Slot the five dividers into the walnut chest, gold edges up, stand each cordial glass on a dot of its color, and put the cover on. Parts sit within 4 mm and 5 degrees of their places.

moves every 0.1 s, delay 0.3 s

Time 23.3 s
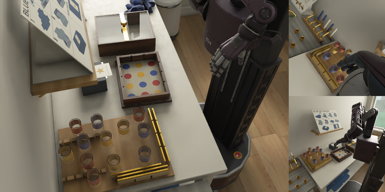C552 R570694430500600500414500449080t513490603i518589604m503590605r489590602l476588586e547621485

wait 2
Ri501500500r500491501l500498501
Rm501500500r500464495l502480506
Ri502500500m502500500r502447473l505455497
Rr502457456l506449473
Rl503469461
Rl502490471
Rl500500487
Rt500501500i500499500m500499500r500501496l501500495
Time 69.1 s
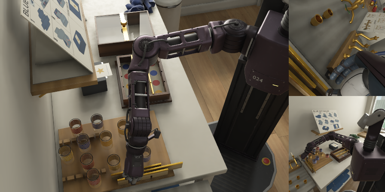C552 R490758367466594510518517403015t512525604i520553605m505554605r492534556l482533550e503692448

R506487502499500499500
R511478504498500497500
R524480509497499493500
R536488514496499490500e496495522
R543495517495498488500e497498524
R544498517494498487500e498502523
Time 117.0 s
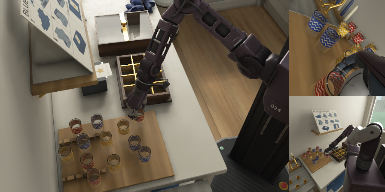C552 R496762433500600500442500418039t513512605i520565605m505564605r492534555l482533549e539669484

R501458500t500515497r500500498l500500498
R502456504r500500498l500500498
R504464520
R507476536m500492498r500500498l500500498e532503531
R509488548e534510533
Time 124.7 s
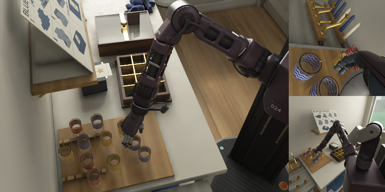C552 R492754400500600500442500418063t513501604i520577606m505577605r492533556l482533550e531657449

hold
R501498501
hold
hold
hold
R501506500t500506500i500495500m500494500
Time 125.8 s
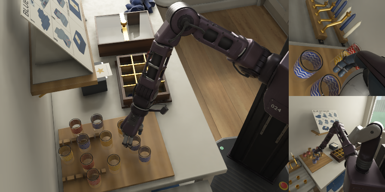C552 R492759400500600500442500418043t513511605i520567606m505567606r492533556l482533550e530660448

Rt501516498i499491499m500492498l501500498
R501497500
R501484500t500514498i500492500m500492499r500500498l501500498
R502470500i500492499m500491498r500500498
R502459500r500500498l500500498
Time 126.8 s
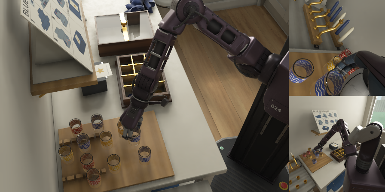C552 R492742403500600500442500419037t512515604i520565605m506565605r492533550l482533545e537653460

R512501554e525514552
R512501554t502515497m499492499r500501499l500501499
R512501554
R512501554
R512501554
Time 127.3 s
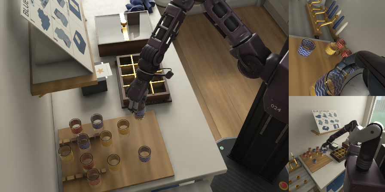C552 R498739431500600499442499419037t512515604i520565605m505565605r492533548l482534543e550658489

R512501555r500501499l500501500
R511501555e535516525
R511500554
R511500554
R511500555r499501500
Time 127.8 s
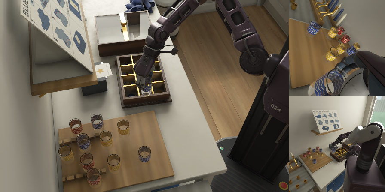C552 R504740460500600499442499418037t513515604i520565605m505564605r492535547l482535543e570669508

R511500555
R511500553
R510500546e515511506
R507500536e508506503
R504499520
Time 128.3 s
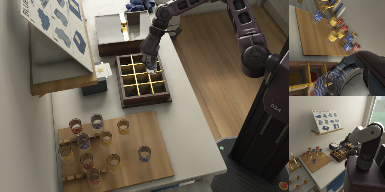C552 R510740488500600499442499418037t513515604i520565605m505564605r491536547l482535543e585679516

R501499506
R500499500
hold
Rt500515497i499493499m501493498
hold
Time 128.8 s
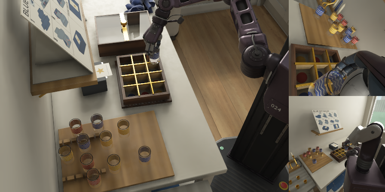C552 R512740499500600500442500418037t513515604i520565605m505564605r491536547l482535543e588680516

hold
R500500497
hold
hold
hold
R501510500
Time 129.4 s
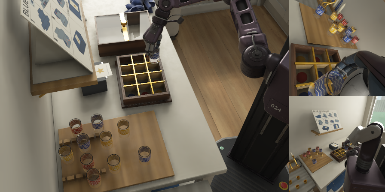C552 R512740498500600500442500419037t513515604i520565605m506565605r491536547l482535543e587680516

R501522501
R500530501
R500532499
R501530498
R501525498
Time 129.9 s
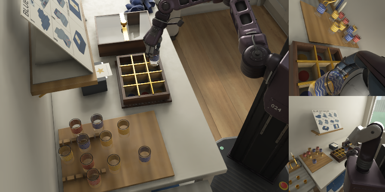C552 R512747499500600500442500419037t513515604i520565605m506565605r491536547l482535543e587685517

R500518499
R500511499
R500505499
hold
hold
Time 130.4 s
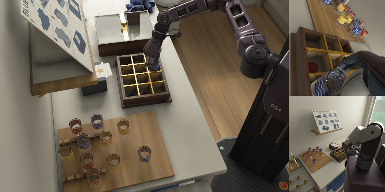C552 R512760499500600500442500419037t513515604i520565605m506565605r491536547l482535543e585692518

Rt501511498i499495499m500494498
Rt500504500i500498500m500498500
Rt500499500i500501500m500501500
Rt500497500i500503500m500503500
Rt500495500i500505500m500505500
Rt500487500i500512500m500512500r500500503l501498502
R501499498t500490500i500509500m500509500r500499503l500499502
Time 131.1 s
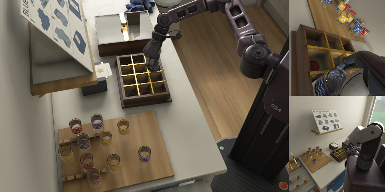C552 R512761499500600500442500419040t513513605i520566605m506566605r491536547l481535543e585692518

Rt500494500i500505500r500499506l500499505
R500497498l500499503
R499485497l500500502e500491499
R497473492r500500502l500500501e498481497
R490474478m499500500l501500501
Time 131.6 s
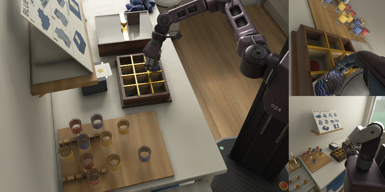C552 R512761499500600500442500419062t513502605i520577605m506577605r491534552l482534547e585692518

R482482462500501500500l501500501
R476491453500502500500l501500501
R474497450r500499501l500500501
R475500450500502500500
R475500450
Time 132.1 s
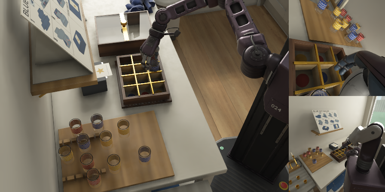C552 R506751488500600500441500419062t513502605i520577605m505577605r491534555l482533549e577682515

R475500449l500500501e461492479
R475500449499502501500
R475500449
R475499449500502501500
R475499450
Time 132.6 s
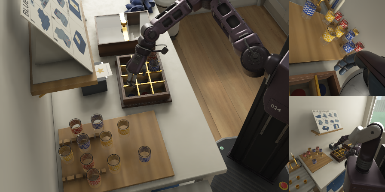C552 R493751462501600500439501421062t513502605i520577605m505577605r491533556l482533550e557678505

R475500450500502501500
R474500449
R474499449
R477499449500502501500
R480499449500503501500
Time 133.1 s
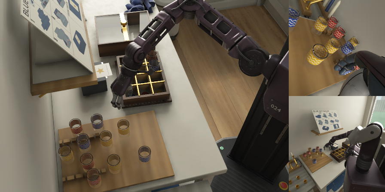C552 R479751435500600500437500423062t513502605i520577605m505577605r491533556l482533550e539685491

R485499448
R489499446500502501500e482544452
R489498445501502501500
R485498446501502501500
R477500454
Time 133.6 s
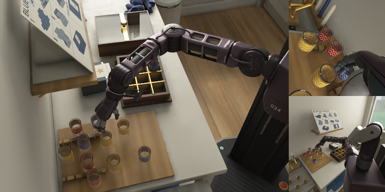C552 R468751408501600499434500425062t513502605i520577605m505577605r491533556l482533550e526713472

R469502465
R469505476
R474507485500501502500
R485505493
R495500498501500502500
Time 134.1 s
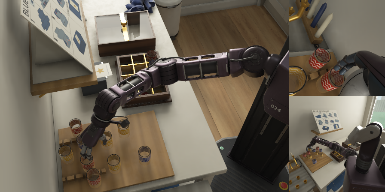C552 R456752384502600500432501426062t513502605i520577605m505577605r491533556l482533550e521718440

hold
hold
hold
R501499501
R502499502
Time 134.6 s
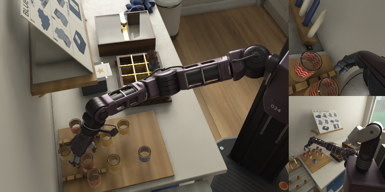C552 R450754381500600500432500427062t513502605i520577605m505577605r491533556l482533550e521716433

R502498503
hold
hold
hold
R501505500t500509500i500491500m500491500
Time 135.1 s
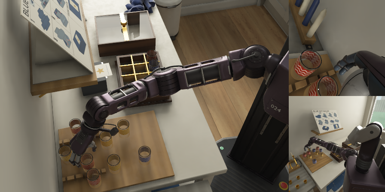C552 R450754382500600500432500427062t513502605i520577605m505577605r491533556l482533550e521716434

R501511500t500511500i500488500m500488500
R501516499t500511500i500489500m500488500
R501517500t500504500i500495500m500495500
R501511500t500498500i500497500m500497500
Rt500504499m500498499r500500499
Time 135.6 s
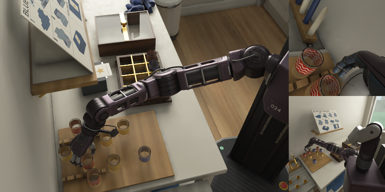C552 R450759381500600500432500427042t513511605i520566605m505566605r491533556l482533550e522718433

Rt501511498i499495499m500496498r500500498l501500498
R502497501t501515498i499493499m500494498r500500497
R502484501
R502469501t501515498i499490499m500492499r500500498l501500498
R506460501r500500498
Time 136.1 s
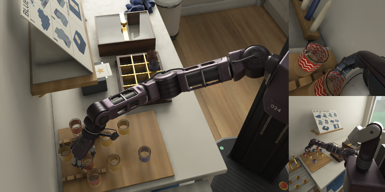C552 R450761381500600500432500427038t513513604i520564605m505563605r491533554l482533549e522719433

R511458503r500500498l500500498
R522464510i499491498r500500498l500500498
R533473519500499500500t500513498i499493498m500494498r500500498e500498548
R536484531500498500500t500512499i499494499r500500498l500500498e504493561
R533493541500497499500t500511499m500495499r500501498e509488564
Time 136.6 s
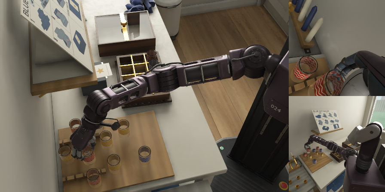C552 R454743383500600500432500427037t513513604i520563606m505562605r492533551l482533546e521715441

R526498548500496498500t500513498i499493499m500494499l500501498
R519499551500495498500t501514498r500501499
R516499553500495499500r500501499
R517499553499496499500t501512498l500501499
R522499551499496499500m500495498r500501499
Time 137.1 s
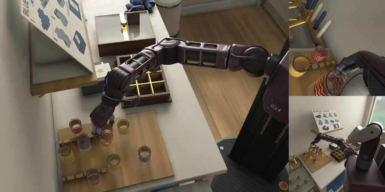C552 R469739405499600500436500423037t512512605i520563606m505562605r492534548l482534543e526708473

R527499549500497500500t500511499i500494499r500501499
R529499547500497500500e534459530
R530499547500497499500t501513498i499493499r500501500
R529500548500497499500t501514498m500494499
R529500547500497499500
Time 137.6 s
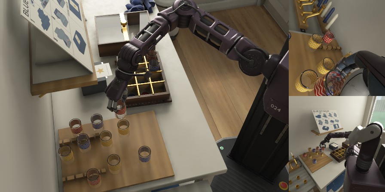C552 R481739431499600500441500419038t512512605i520563605m505562605r492535547l481535542e542683494

R529500547500496500500t501513498
R529500547500496500500
R529500547500497499500
R529500547500497499500t501511499i500494499m500495499
R529500546501496500500
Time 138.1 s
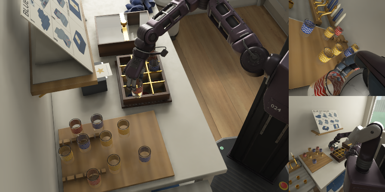C552 R497740456499600500447499415037t512512605i520563606m505562605r492536547l482535542e563677508

R528500545501496500500t500510499
R524500539m500496499
R519500530500498499500i499495499e522505505
R510500517t501510499
hold
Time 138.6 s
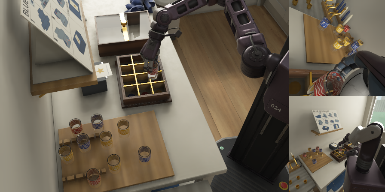C552 R512740480500600500451499413038t512512605i521563606m505562605r492536547l482535542e584682516

R500500499501500500500
hold
Rt501511498i499494499m500495498
R500499499
R500499499t501512498
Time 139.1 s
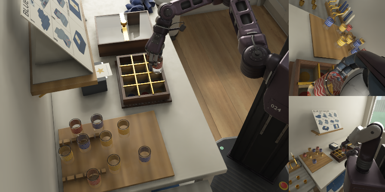C552 R515740484500600500453500412038t512512605i520563605m505562605r492536547l482535542e587682517

R500505498t501515498i499492499m500494499
R500517498501500501500t501516498
R499526498m500493498
R499531499t500515498
R500531499t500512498i499493498m501494498
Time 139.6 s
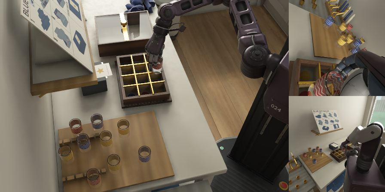C552 R515743484500600500453500412037t513513604i520563606m505562605r492536547l482535542e587683517

R500528499t500511499i499494499m501495499
R501522499t500510499m500496499
R501515498t501512498m500495499
R500508498i500493499
R500502499
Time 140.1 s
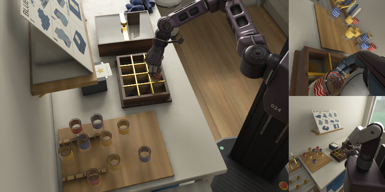C552 R514759484499600500453500412038t512512605i520563605m505562605r492536547l482535542e584691518

hold
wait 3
R500500498
R500501497
hold
hold
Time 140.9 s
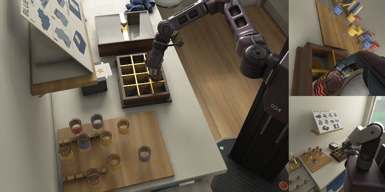C552 R514761484499600501453500412037t512512604i521563605m505562605r492536547l482535542e583692518

Rt501511499i499495499
R500500498t500505500i499498500m500498500
Rt500499500i500501500m500501500
Rt500498500i500503500m500503500
Rt500496500i500505500m500505500
Rt501488500i500513500m500514500r500500501l500499503
Rt501490500r500498505
Rt500496500r500499504l501498505
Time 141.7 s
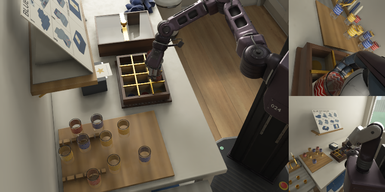C552 R514761484499600501453500412043t512509604i520565605m505565605r492536547l482535542e583692518

R500498499t500501500l500499502
R499488497r500500502l500500501
R498475495i499500500l500500501
R493473482500501500500r500500502e493481496
R485480467500502500500
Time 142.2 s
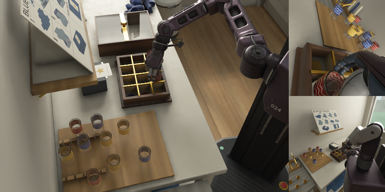C552 R514759483499600501453500412062t513502605i521577605m505577605r492535552l482533547e583691518

R479489455500502500500r500500502l500500501
R476496450500502500500l500500501
R477499450500503500500l500500501
R477500450499503500500r500499501l501500502
R477500450499503500500
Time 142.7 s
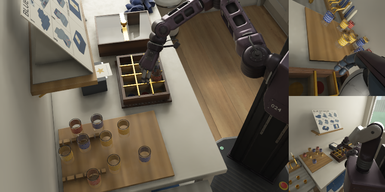C552 R506750466500600501450501413062t513502605i520577605m505577605r492535554l482533548e571682513

R477500450500503501500
R477500450500503501500
R477499450
R477499451500502500500
R477500452500503500500
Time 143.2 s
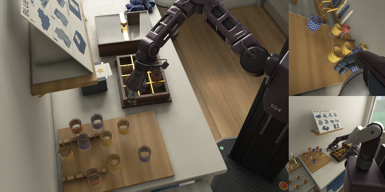C552 R494751443500600501446501416062t513502605i520577605m505577605r492534556l482533550e554680504

R481505460500503501500
R486511471
R493509484500501501500
hold
R501500499
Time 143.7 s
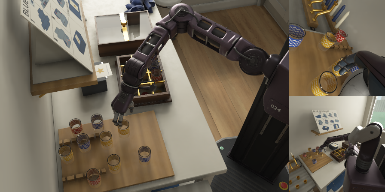C552 R482753418501600501442501418062t513502605i520577605m505577605r492534556l482533550e535694489

hold
Rt500503500i500497500m500497500
R500504500t500511500i500489500m500488500
R500510500t500511500i500489500m500488500
R500516500t500510500i500490500m500490500
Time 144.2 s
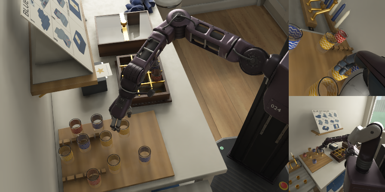C552 R481754417500600500442500419061t513502605i520576605m505576605r492534556l482533550e534696487

R500517500t500503500i500499500m500498500l500500499
R501513500t500507499i500498499m500497499r500500498l500500498
Rt500508499
R501501499t500510498i500494499m500494498r500500497l500500498
R501500499t501511499i499493500m500493499l500500498
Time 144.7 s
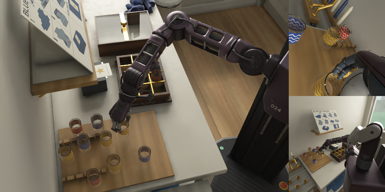C552 R481761417500600500442500419040t513513605i520566605m505565605r492534555l482533549e533698486

R501489499t501512498i499492499m500492498r500500498
R501474499t501514498r500500498l501500498
R501461499t501516497i499492499m500491498r500500498
R502456501
R509461512499499500500r500500498l500500498
R518471525500498500500
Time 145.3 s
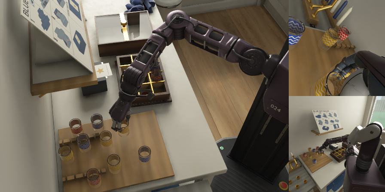C552 R481754417500600500442500419038t513513604i520564605m505564605r492533551l482533546e534695488

R526484536500497500500
R530494542500497500500
R532499545500497500500m500492498r499501499l500501499
R532501545500497500500
R532501544500497499500
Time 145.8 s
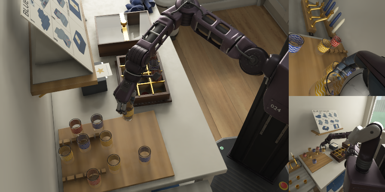C552 R489739429500600500445500417037t513513604i520564605m505564605r492533549l482533544e547681498

R532501544500497499500
R532501545500497499500r500501499l500501499
R531501544500497499500
R527501538501497499500
R522501531501497499500
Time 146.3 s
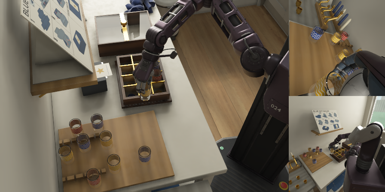C552 R506740453499600499449499414037t513513604i520564605m505564605r491534548l482534543e571677511

R514501518
hold
R500500500
hold
R500500499
